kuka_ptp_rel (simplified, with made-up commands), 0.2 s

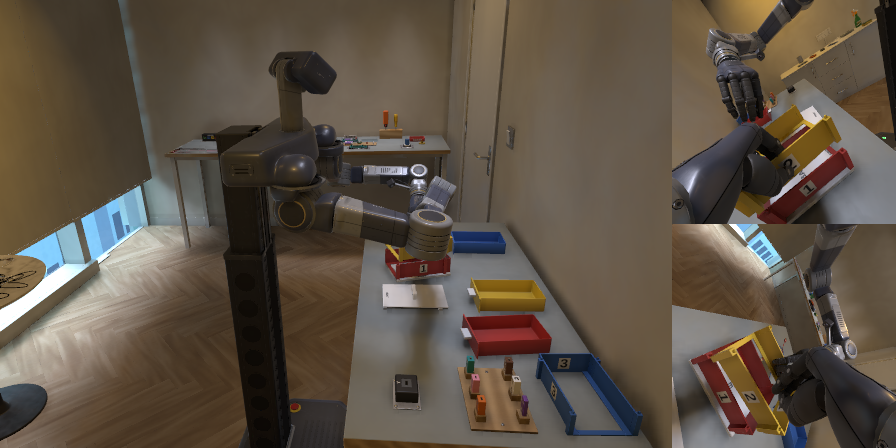R joints 8 82 -89 84 108 -46 -69, 406 179 1015, 27 35 -90, -59 79 13, 0, tips 11 43 119, 24 47 124, 4 51 126, -12 51 122, -28 53 109. L joints 83 68 -89 84 122 -89 -82, 372 293 954, -10 -30 -95, -11 95 -29, 0, tips 17 -42 123, 21 -54 125, 5 -50 125, -12 -46 121, -28 -49 109. Torso joints 610. Base. Camera 291 -1188 1570, -12 92 -36, 99 11 -4

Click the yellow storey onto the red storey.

; hold
